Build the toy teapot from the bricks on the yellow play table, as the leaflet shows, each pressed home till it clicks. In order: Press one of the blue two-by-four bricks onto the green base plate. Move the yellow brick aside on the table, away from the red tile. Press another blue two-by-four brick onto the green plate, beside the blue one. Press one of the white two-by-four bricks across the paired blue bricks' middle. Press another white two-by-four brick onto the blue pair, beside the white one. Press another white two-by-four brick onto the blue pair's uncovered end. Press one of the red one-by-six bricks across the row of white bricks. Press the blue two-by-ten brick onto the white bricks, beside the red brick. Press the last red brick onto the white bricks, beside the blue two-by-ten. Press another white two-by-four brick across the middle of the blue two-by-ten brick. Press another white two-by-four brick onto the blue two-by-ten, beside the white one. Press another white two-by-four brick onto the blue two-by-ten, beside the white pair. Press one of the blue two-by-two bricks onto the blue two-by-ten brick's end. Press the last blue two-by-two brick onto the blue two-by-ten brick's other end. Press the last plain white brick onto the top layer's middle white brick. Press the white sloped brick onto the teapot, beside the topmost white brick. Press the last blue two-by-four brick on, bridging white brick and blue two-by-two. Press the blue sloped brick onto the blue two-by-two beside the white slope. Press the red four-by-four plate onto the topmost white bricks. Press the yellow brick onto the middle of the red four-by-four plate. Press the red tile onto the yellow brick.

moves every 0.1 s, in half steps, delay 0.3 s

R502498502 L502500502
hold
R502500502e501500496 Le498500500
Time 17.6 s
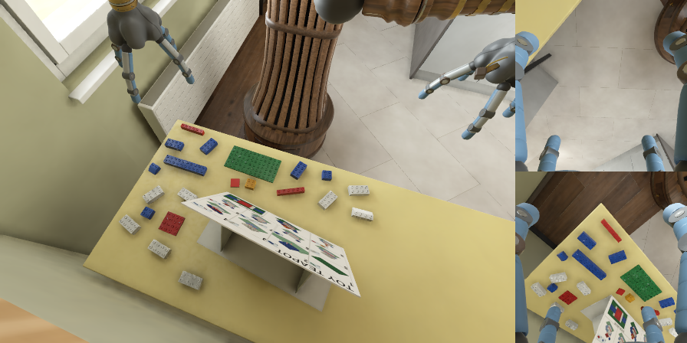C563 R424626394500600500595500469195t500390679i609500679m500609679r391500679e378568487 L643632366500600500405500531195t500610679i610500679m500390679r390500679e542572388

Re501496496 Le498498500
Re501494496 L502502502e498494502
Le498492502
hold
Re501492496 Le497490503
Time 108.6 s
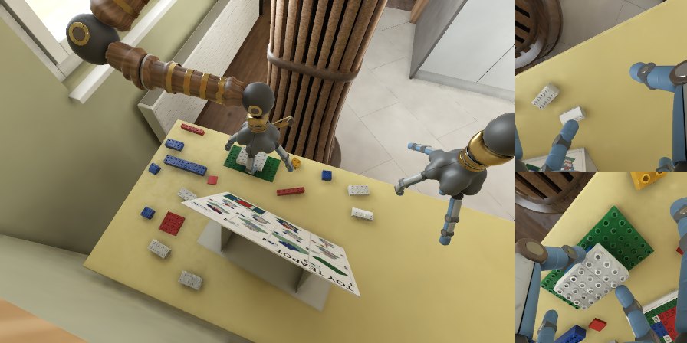C563 R498686356500600499463499407069t500457678i620500675m499545678r380500675e401596385 L619668316500600500600500500106t500562679i646500658m500437679r354500657e694532347

R401486501i509500493r491500493e439436556
R396496500i505500496r495500496
R396502500
R396508500500498500500i502500498
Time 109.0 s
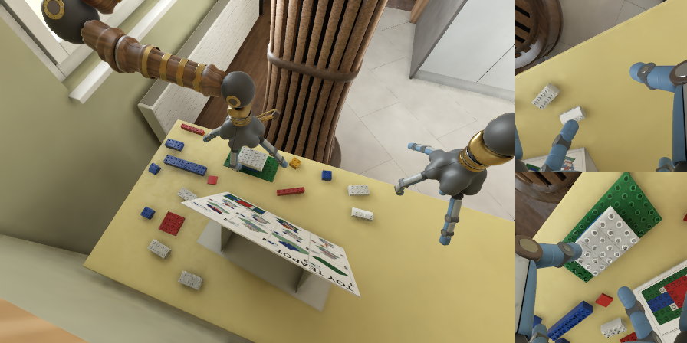C563 R484679355500600499464499407076t500453678i641500661m500548679r358500661e392587392 L619668316500600500600500500106t500562679i646500658m500437679r354500657e694532347

R398514499i501500499r499500499e467456559
R398520499r498500498e473460553
R401522501e479468551
R405524502500498500500
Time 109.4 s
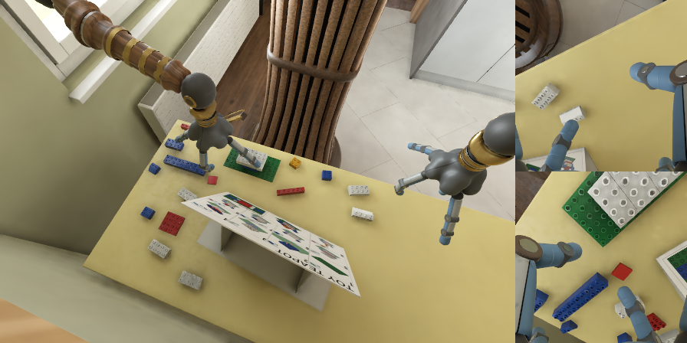C563 R461680355500600499465499406076t500453678i645500658m500548678r356500659e380575408 L619668316500600500600500500106t500562679i646500658m500437679r354500657e694532347

R415524501r497500497
R435518499501500502500
R459512501
R480504502
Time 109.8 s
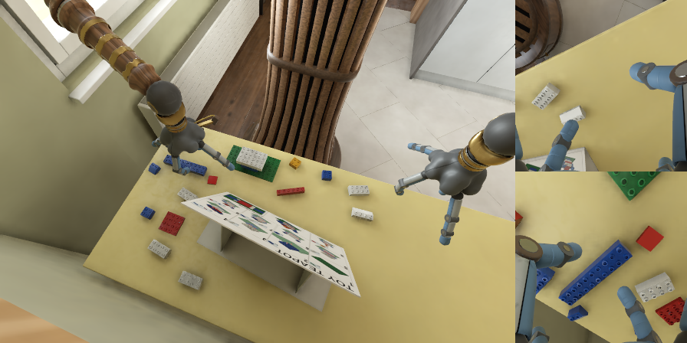C563 R439685355500600500466500406076t500453678i646500658m500548678r356500660e375568420 L619668316500600500600500500106t500562679i646500658m500437679r354500657e694532347

R494500502
hold
hold
hold
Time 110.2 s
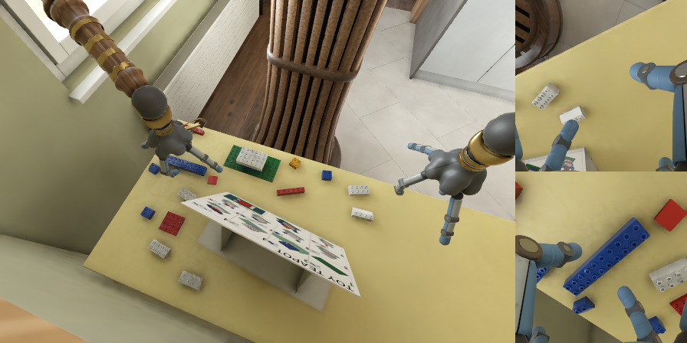C563 R431687354500600500466500406076t500453678i646500658m500548678r356500660e374566425 L619668316500600500600500500106t500562679i646500658m500437679r354500657e694532347

hold
R502500501
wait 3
R499518502t500504500m500495500r498500498
R499536502t500510500m500490500e506520492
